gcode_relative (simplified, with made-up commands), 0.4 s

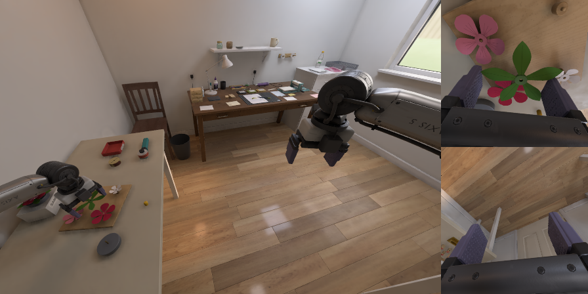R 555 -207 339, 0 0 -100, 0 -100 0, 94. L 509 555 73, 0 1 -100, 94 -34 0, 90. Base. Camera 245 8 613, 77 7 -63, 9 -100 0

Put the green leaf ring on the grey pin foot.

T2 G91 G1 X-60.1 Y-67.6 Z0.4 A0.0 B0.0 C0.0 S87.2
